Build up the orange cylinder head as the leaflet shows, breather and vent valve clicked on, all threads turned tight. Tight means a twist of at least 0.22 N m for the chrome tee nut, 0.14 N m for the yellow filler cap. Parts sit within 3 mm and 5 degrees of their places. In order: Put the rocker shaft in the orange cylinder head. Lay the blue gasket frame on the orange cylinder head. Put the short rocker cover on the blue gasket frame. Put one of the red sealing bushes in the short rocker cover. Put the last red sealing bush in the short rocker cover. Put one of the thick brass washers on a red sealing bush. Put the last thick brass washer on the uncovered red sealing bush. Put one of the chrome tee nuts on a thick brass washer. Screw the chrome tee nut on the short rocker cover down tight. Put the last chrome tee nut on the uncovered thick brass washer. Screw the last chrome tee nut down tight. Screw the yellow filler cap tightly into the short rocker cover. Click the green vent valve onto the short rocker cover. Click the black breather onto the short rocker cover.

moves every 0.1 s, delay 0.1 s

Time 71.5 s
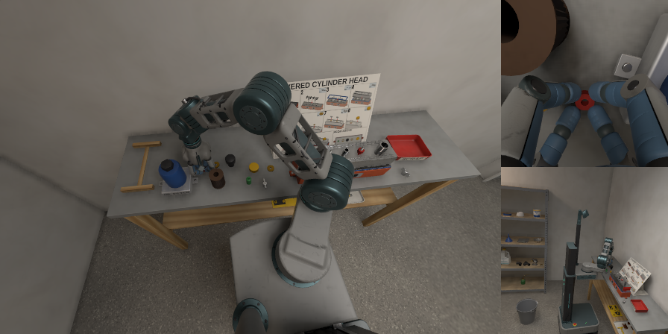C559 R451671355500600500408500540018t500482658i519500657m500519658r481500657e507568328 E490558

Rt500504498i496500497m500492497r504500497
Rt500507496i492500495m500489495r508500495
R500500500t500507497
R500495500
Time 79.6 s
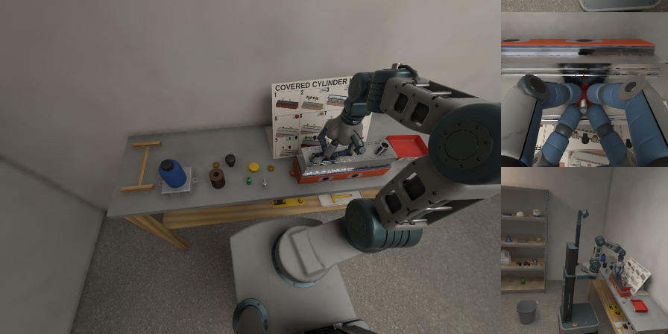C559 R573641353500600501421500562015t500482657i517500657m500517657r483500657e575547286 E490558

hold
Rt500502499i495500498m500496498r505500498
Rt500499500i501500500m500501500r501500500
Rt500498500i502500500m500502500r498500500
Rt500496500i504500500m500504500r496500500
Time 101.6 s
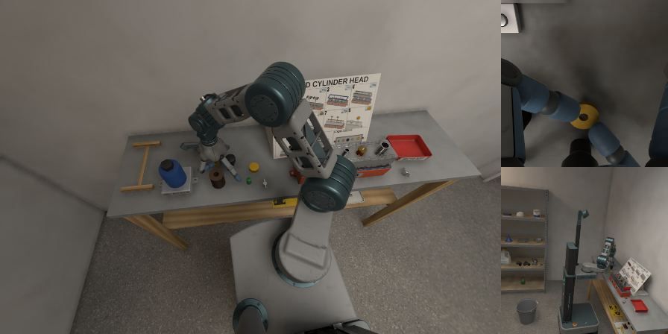C559 R465672360500600501562500579019t500481626i621500641m500519626r376500638e513564330 E490558

R523457497508500504500i492500506r507500506
R534457496510500505500i493500505r507500505
R541461495511500504500i493500505r507500505
R546465495512500503500i493500505r507500505
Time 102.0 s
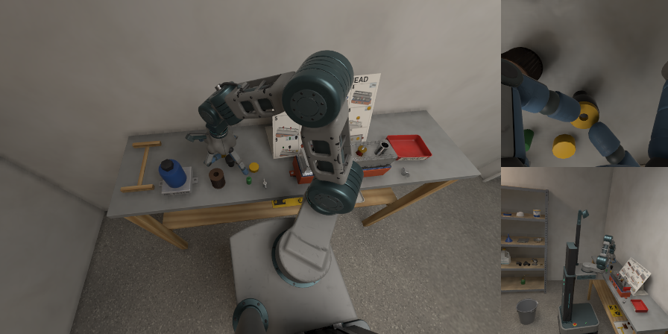C559 R476655359493599513562494578018t500482627i612500647m500519626r384500645e529554320 E490558

R549468495511500503500i493500505r507500505
R552471495509501502500i494500503r507500505
R554474496507501500500i498500501r507500504
R555478497505501498500r507500504
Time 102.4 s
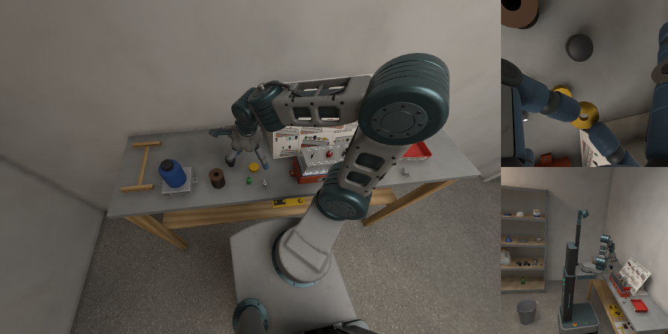C559 R497641357489595528563485576018t500482627i604500653m500519626r393500651e554547305 E490558

R557481497503501496500i497500501
R558484497501501495500r505500503
R558488497499501494500
R559491497498501494500i495500502r503500501
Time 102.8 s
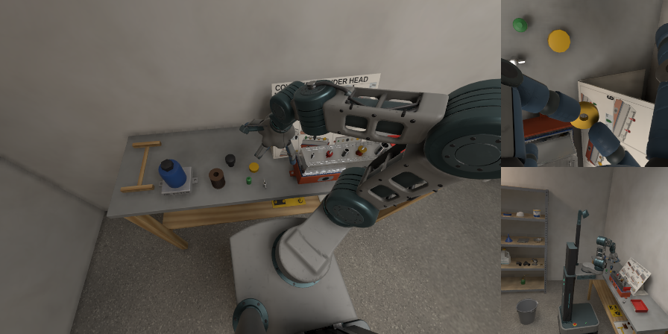C559 R521633356493594532563479575018t500482627i602500654m500519626r399500655e574547292 E490558

R559494497497501493500
R560496496497501493500
R559498496496501494500r501500501
R558501495493501495500
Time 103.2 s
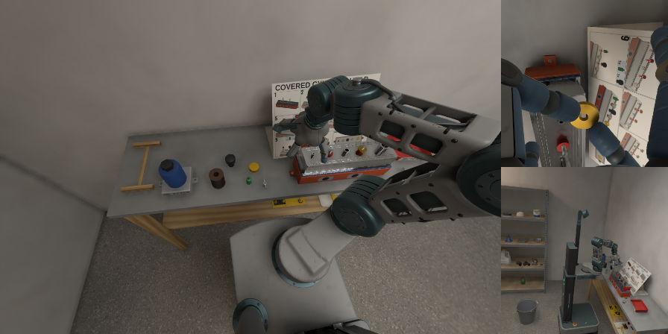C559 R547631354502596529561476575018t500482627i598500655m500519626r402500655e581549278 E490558

R555502496489501497500
R546503499485501501500
R536503501484501503500r499500499
R523503502487500503500
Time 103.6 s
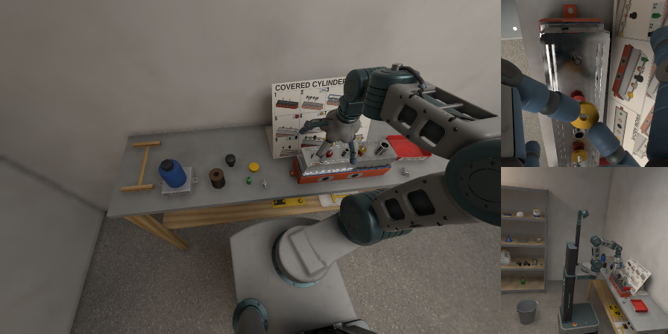C559 R568632353503599512562489578018t500482627i597500656m500519626r402500656e576547275 E490558

R511501501491500502500
R504500501496500501500r501500500
hold
hold
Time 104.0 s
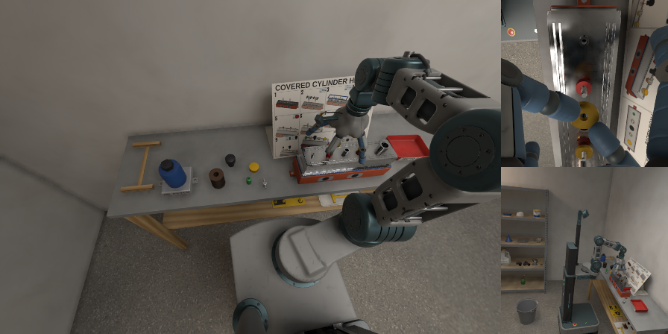C559 R573632353500600500561500579018t500482627i597500656m500519626r402500655e574546283 E490558

hold
R499506500499501501500
R498512500
R499516500500500501500e504500506
R500517500
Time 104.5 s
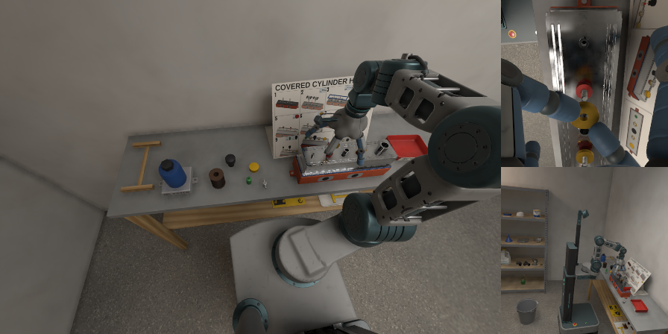C559 R573635353499600500562501578018t500482627i597500656m500519626r403500656e574546285 E490558

R501518499
R500518500
R499515500
R500510500
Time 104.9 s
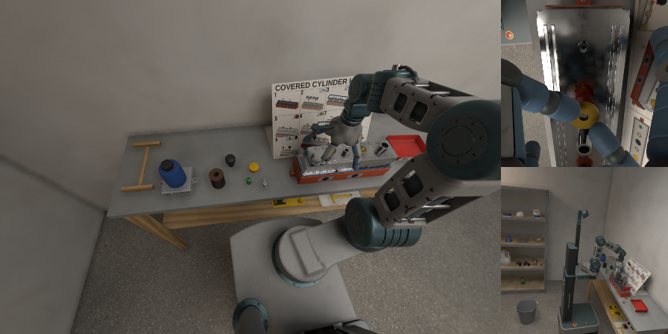C559 R573643352499600500562501579018t500482627i597500656m500519626r403500656e575547287 E490558

R500505500
hold
hold
Rm500498499
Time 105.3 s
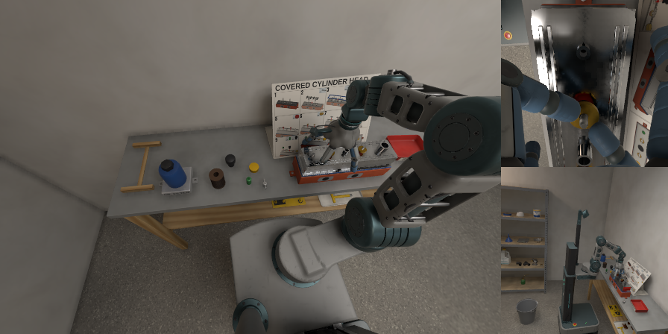C559 R572645353499600500562501578018t500482627i597500656m500519626r403500656e575547289 E490558

Rt500501500m500499500
Rt500499500m500501500
Rt500496500m500503500
Rt500494500m500506500
Rt500493500i512500494m500507500r487500493
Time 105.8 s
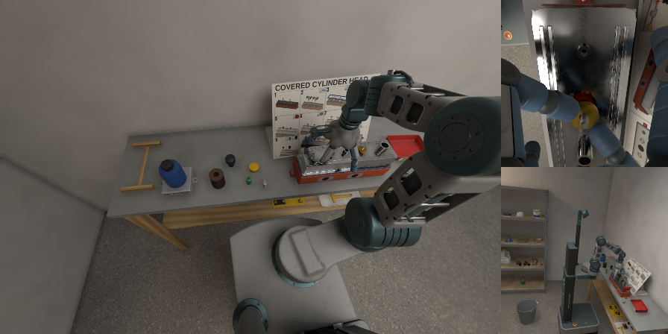C559 R572645352499600500562501578023t500479627i597500656m500521627r403500656e575547288 E490558

Ri518500490m500505501r485500492
Rt500497501i515500491r485500491
Ri514500490r486500490
Ri511500491m500501500r488500490
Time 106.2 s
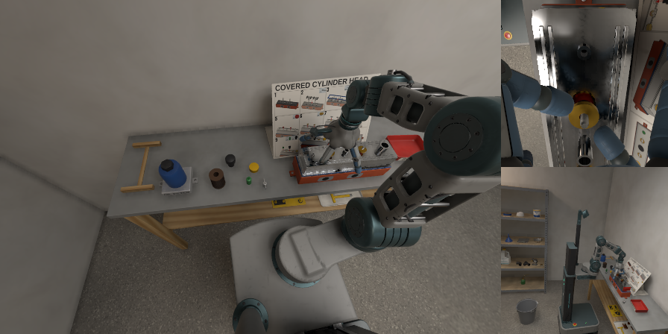C559 R572645352499600500562501578034t500473627i613500647m500527627r388500648e575547289 E490558

R500499500r491500492
R500494500i505500496
R500487500
R500483500504500498500r499500500
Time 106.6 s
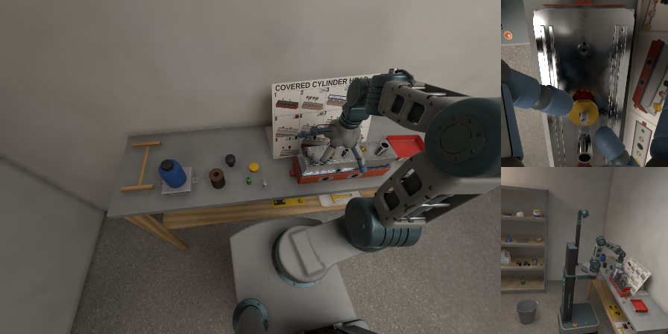C559 R572644352499600500562501578035t500473628i623500639m500527627r377500639e575547288 E490558

R500482499507500497500r500500501
R500483499r499500500
R500487500500500500500
R500492502496500501500
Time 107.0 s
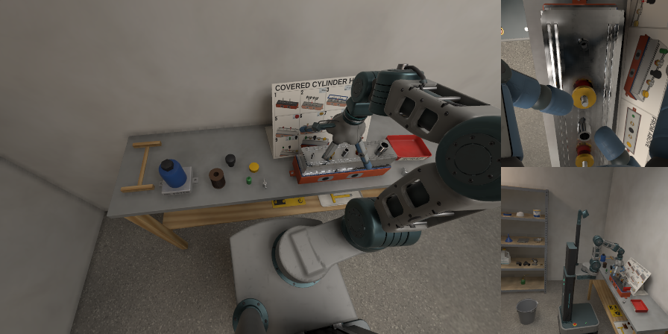C559 R573636353501600507562494578035t500473628i624500638m500527627r376500638e575546281 E490558

R500494501493500502500
R500497500495500502500
R500499500
hold
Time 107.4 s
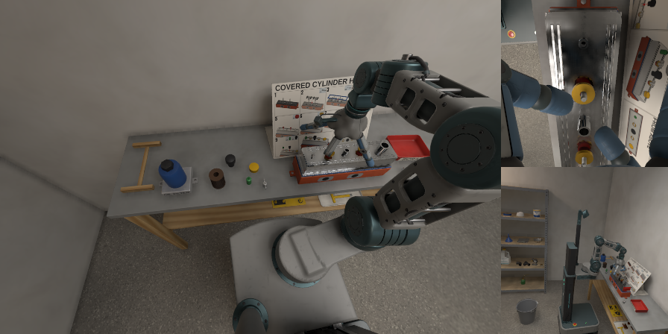C559 R572634352499600500562501578035t500473628i624500638m500527627r376500638e575546284 E490558

hold
Rt500499500m500500501
Rt500493510i496500503m500507510r504500503
Rt500476525i487500510m500527526r514500511
Rt500455529i477500516m500550530r524500516
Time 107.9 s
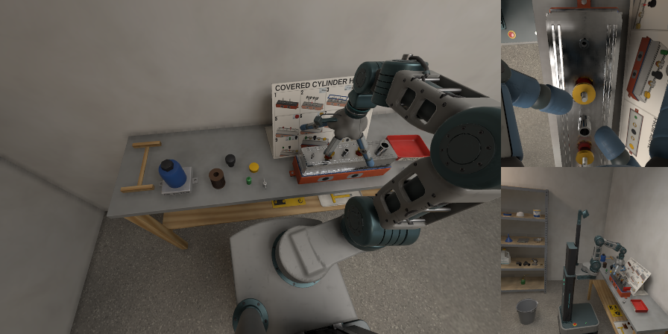C559 R572634352499600500562501578039t500471630i623500639m500529630r377500639e575546284 E490558

Rt500445517i475500515m500557519r525500515
Rt500462505i481500510r519500510
Rt500480499m500521499r510500505
Rt500493499m500507498
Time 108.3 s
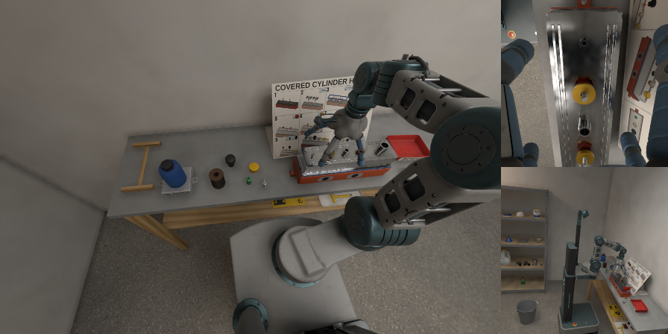C559 R572634352499600500562501578154t500413659i598500656m500586659r402500656e575546284 E490558

hold
R500499500t500505499i493500500m500495499r506500500
R500492500t500512500i487500500m500489500r512500500
R499485500501500500500t500512500i488500500m500488500r511500500
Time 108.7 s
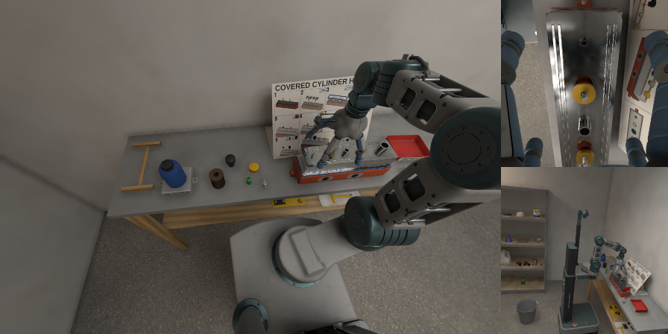C559 R572634352499600500562501578160t500410658i590500658m500590658r410500658e575546284 E490558

R492483500505499498500t500512500i489500500m500489500r511500500
R483485499510499497500t500511500i488500500m500489500r511500500
R465493498514499497500t500511500i489500500m500489500r511500500
R451501498516499498500t500511500i489500500m500489500r510500500
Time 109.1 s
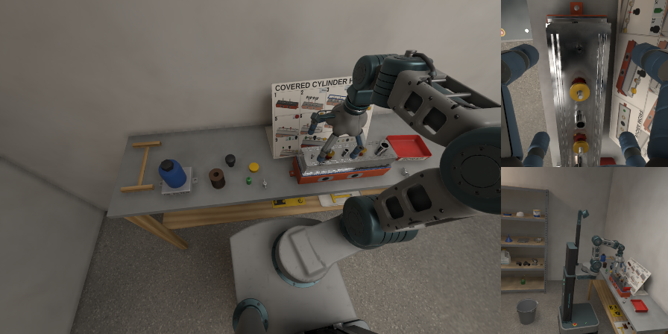C559 R567627353502599510561491578130t500426658i575500658m500575658r424500658e575547278 E490558

R443506500518499500500t500511500i489500500m500489500r510500500
R442507501517499502500t500511500i489500500m500489500r510500500e523504509
R446508496513499503500t500511500i489500500m500489500r510500500e512498520
R450509489506498503500t500511500i489500500m500489500r511500500e501496523
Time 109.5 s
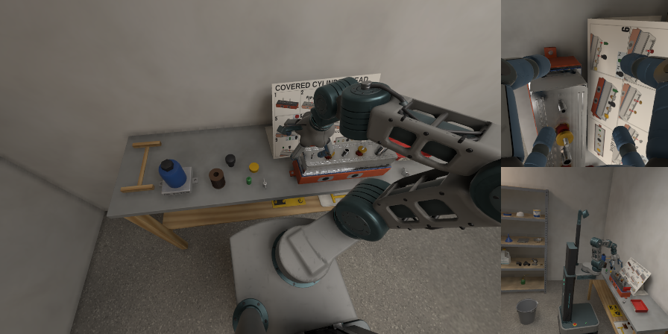C559 R544629353501594534561472574103t500440658i562500658m500562658r436500658e584549275 E490558

R454514479495498503500t500512500i488500500m500488500r511500500
R458519471485498502500t500512500i488500500m500488500r511500500
R463519469479499501500t500513500i488500500m500488500r512500500
R467516472477499500500t500513500i487500500m500487500r513500500
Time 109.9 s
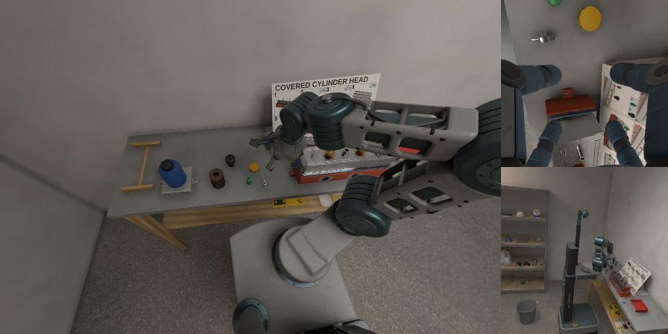C559 R525636343498597525560481578074t500455658i548500658m500549658r449500658e580547285 E490558

R475511481480499499500t500513500i487500500m500487500r513500500
R483506491486499499500t500512499i487500499m500487499r514500499
R492503496t500506499i488500499m500487499r514500499
R498501499497500500500t500504500i494500500m500494500r508500500
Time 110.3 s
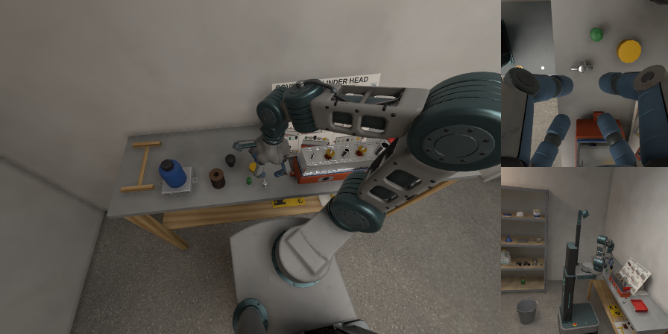C559 R515640335500600501559499580043t500471657i533500657m500533658r465500658e569546294 E490558

Ri495500500m500495500r505500500
Rt500503499i496500498m500496498r505500498
R500501500t500501500i498500500m500498500r503500500
R500509500t500499500
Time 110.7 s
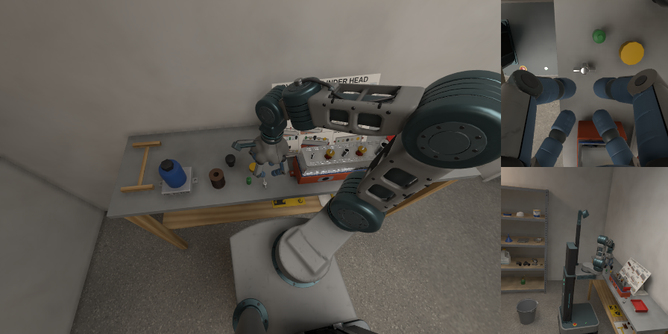C559 R515641335500600500559500580033t500475657i526500656m500526657r473500657e567546295 E490558

R500521500
R500538500t500499500
R500551499
R500550499
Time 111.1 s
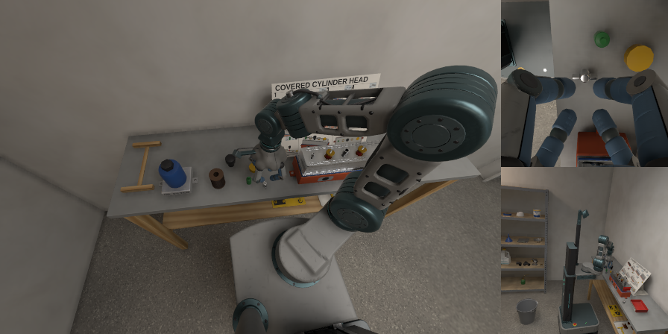C559 R515653335500600499559500580034t500473657i526500657m500527657r473500658e563547298 E490558

R500542500
R501528500
R501516500
R500507500
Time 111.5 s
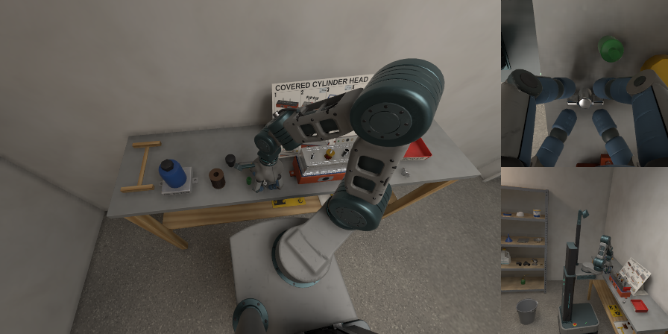C559 R515668335500600499559500580034t500473657i526500657m500527657r473500658e554549306 E490558

R500502500
hold
hold
Rt500505500i495500500m500495500r505500500
hold
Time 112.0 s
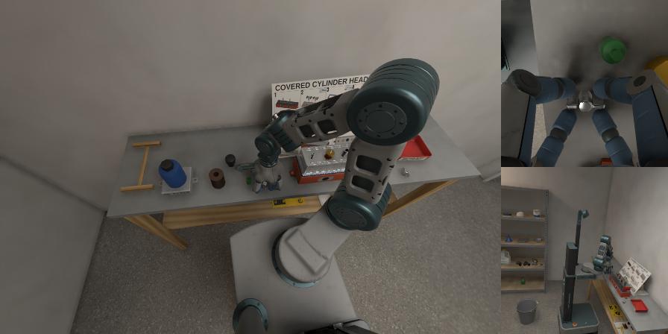C559 R515669335500600500559500580034t500473657i526500657m500526657r474500658e552549307 E490558

Rt500505500i495500500m500495500r506500500
Rt500505500i495500500m500495500r506500500
Rt500505500i495500500m500495500r506500500
Rt500505500i495500500m500495500r506500500
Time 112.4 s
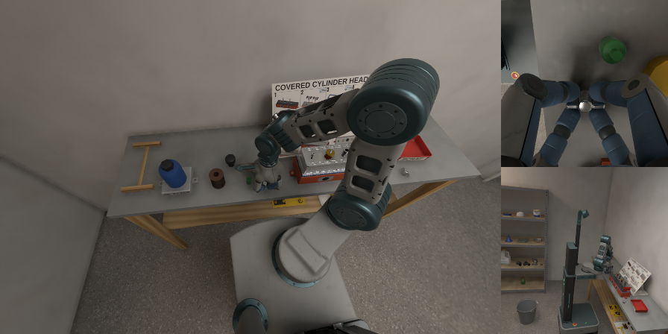C559 R515669335500600500559500580020t500480657i520500657m500520658r481500658e552549307 E490558

Rt500505500i495500500m500495500r506500500
Rt500505500i495500500m500495500r506500500
Rt500503498i495500497m500495497r506500497
Rt500510494i484500491m500484491r517500490
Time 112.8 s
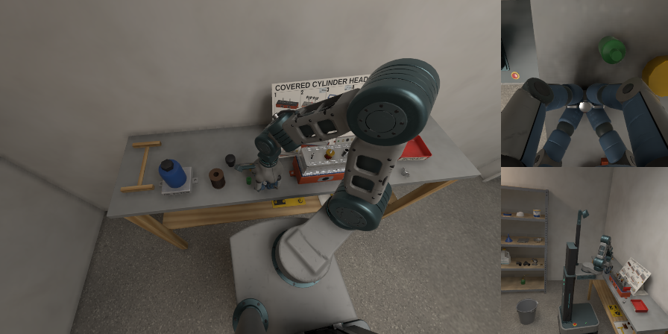C559 R515669335500600500559500580013t500484658i516500658m500516658r485500659e553549307 E490558

Rt500517489i474500483m500474483r527500482
Rt500518489i472500481m500472481r529500480
R500496500
R500491500i473500482m500473482
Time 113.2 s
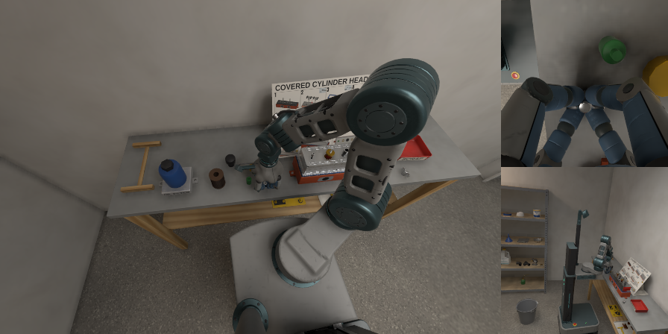C559 R515669335500600500559500580009t500486656i515500657m500515657r486500657e552549307 E490558

R501485500500497500500
R502480501501491500500
R507476502503483500500
R514472503505475499500
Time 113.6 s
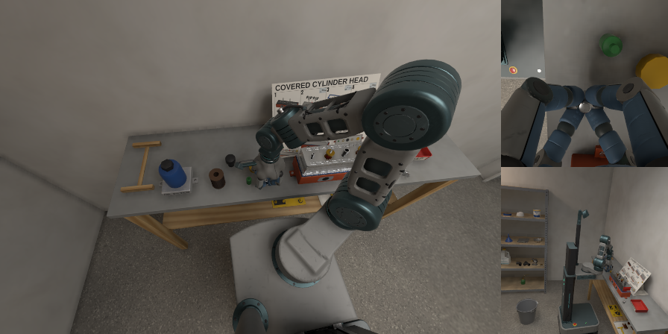C559 R516662335500600501552499586009t500486656i515500657m500514657r486500657e557548303 E490558

R522470504506470497500
R527470506508469496500e531499469
R530471508508469495500e531500467
R533470507509468494500
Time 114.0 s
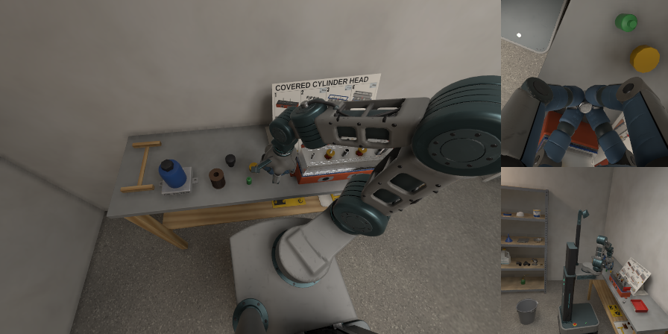C559 R526649338501599511511489599009t500486656i515500657m500514657r486500657e570546292 E490558

R534473509508468493500
R535475510507469491500e523503471
R536477509506469490500e516503473
R536480510504468489500
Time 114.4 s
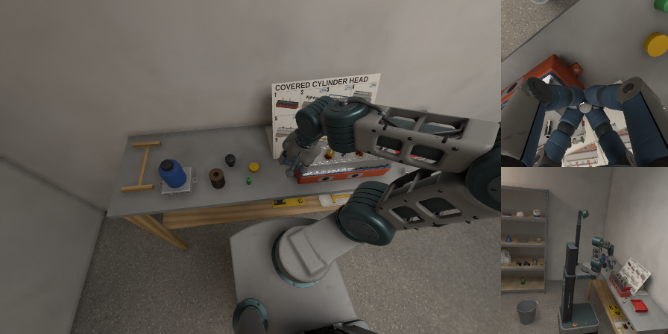C559 R540638342503597523464479591009t500486656i515500657m500514657r486500657e582548279 E490558

R536484512502468488500
R536488513499469488500
R537491513497469488500
R537493515494468489500
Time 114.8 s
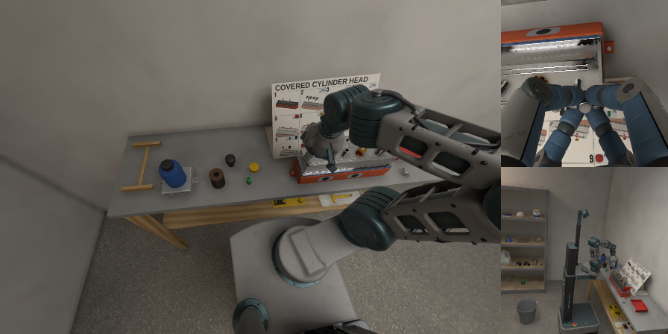C559 R556631347506596527424487564009t500486656i515500657m500514657r486500657e585549270 E490558

R534494515491468491500
R528494513489469494500
R521493509488470497500
R515492506487471500500
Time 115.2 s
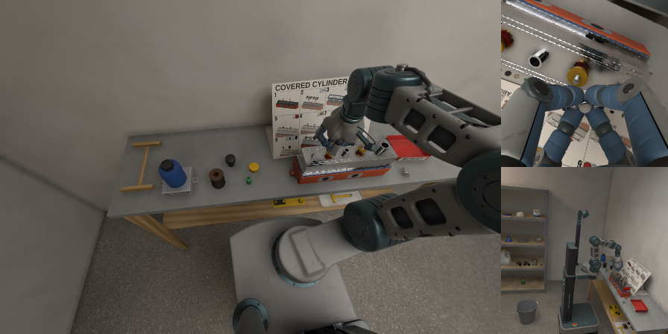C559 R570628352506599516403502524009t500486656i515500657m500514657r486500657e578547272 E490558

R510492503488475502500
R505494501491481502500
R502496499495489501500
R500498499498495501500
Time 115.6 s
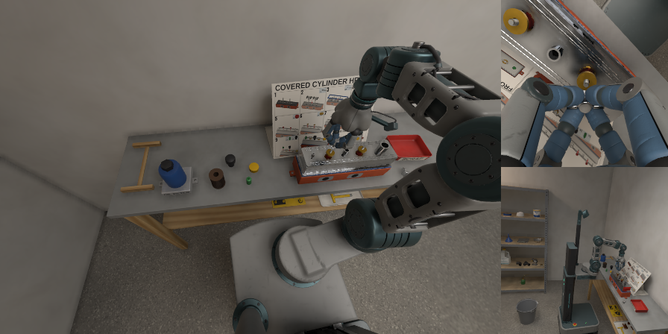C559 R573626353501600501400501490009t500486656i515500657m500514657r486500657e575546280 E490558

hold
hold
R500500500t500516491r529500480
R500504500
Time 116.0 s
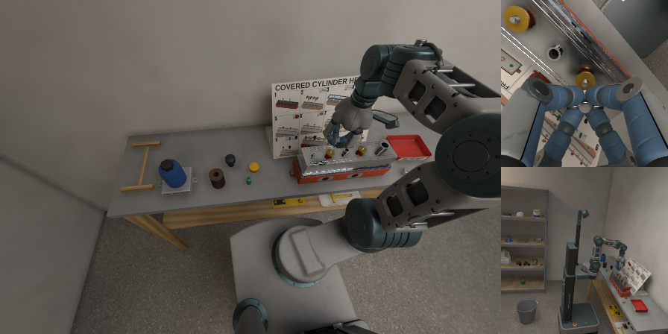C559 R573625353500600500401500488009t500486656i515500657m500514657r486500657e575546281 E490558

R500510500
R499515500
R499517500
R500516500
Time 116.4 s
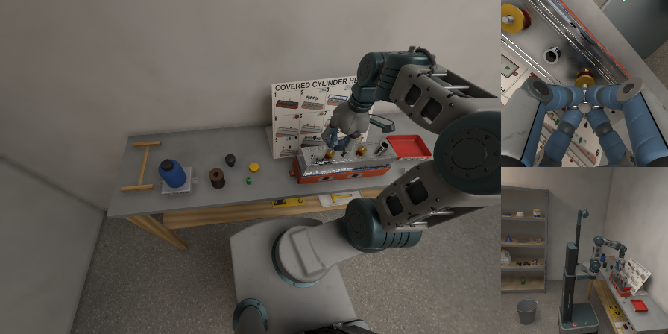C559 R573630353500600500401500488009t500486656i515500657m500514657r487500657e575546282 E490558

R500512500
R500507500500506500500
R500502500500516500500
R500500500500530500500t500513493i476500485m500476485r526500483
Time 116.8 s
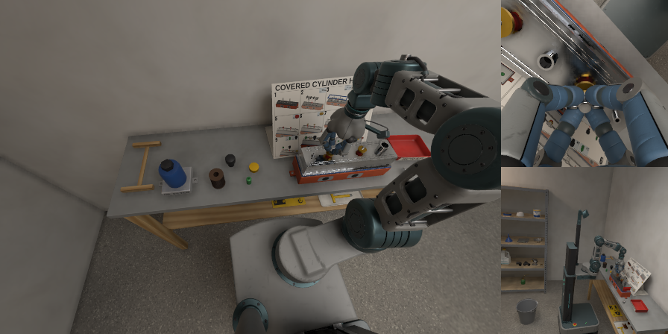C559 R573635353500600500400500494009t500486656i515500657m500514657r487500657e575546284 E490558

R500499499500543500500t500515492i474500484m500474484r528500481
R500499499500551500500t500513493i477500486m500477486r525500483
R499499499500554500500t500515492i474500484m500474484r528500481
R499499499500555500500t500516491i473500482m500473482r529500480e502500501
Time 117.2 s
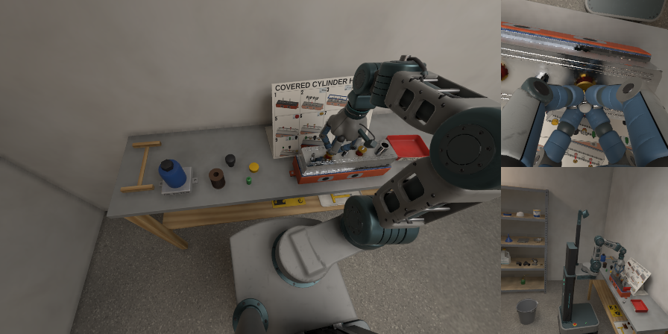C559 R573635352500600500417500555009t500486656i515500657m500514657r486500657e575546284 E490558

R499499500500554500500
R499499500500547500500
R499499500500536501500
R499499500500522501500
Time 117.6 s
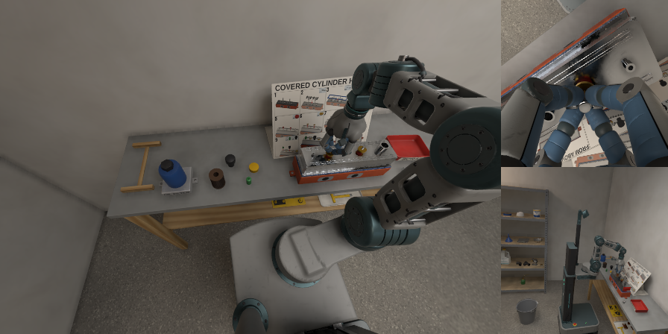C559 R573635352501600500475500597009t500486656i515500657m500514657r486500657e575546284 E490558

R499499500500509500500
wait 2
Rt500512494i479500488m500479488r523500486
Rt500504498i493500496m500493496r508500496
Rt500499500i501500500m500501500r499500500
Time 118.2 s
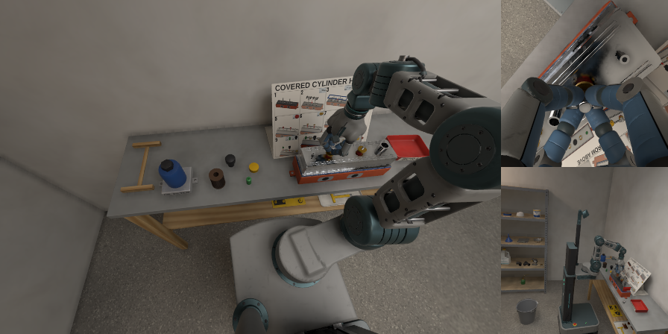C559 R573635352500600500488500599010t500486657i515500657m500515657r486500657e575546284 E490558

Rt500497500i503500500m500503500r497500500
Rt500495500i505500500m500505500r496500500
Rt500482500i518500500m500517500r482500499
Rt500476500i523500500m500524500r472500498
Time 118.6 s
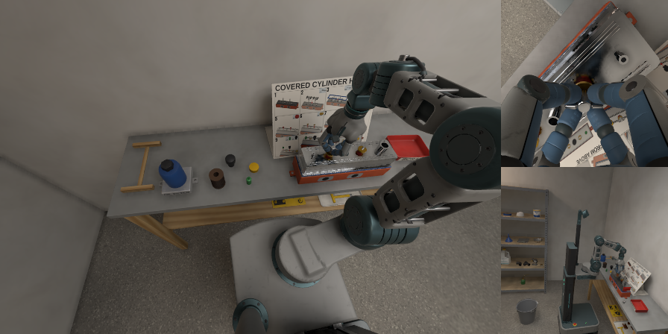C559 R573635353500600500488500599019t500481657i519500657m500519657r482500658e575546284 E490558

Rt500482500m500519500r479500499
Ri510500500m500510500r490500500
hold
R501500498
